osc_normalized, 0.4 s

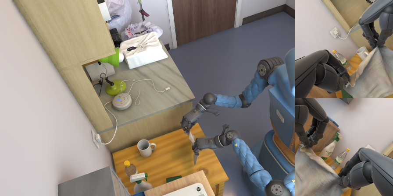R 627 -234 708, 44 12 -89, 85 25 46, 0, tips 14 41 124, 24 51 125, 6 53 125, -13 48 121. L 624 -94 708, 35 -13 -93, -87 32 -38, 0, tips 16 -47 121, 24 -54 125, 6 -52 123, -13 -49 121. Camera 857 520 1914, -5 -67 -74, -94 28 -19

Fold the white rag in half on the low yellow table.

[0.032, 0.008, 0.162, 0.011, -0.011, -0.055, 1.00, 0.000, 0.000, 0.000, 0.000, 0.000, 0.000, 0.000, 0.000, 0.000, 0.000, 0.000, 0.000, 0.054, 0.019, 0.158, -0.027, -0.086, -0.051, 1.00, 0.000, 0.000, 0.000, 0.000, 0.000, 0.000, 0.000, 0.000, 0.000, 0.000, 0.000, 0.000]
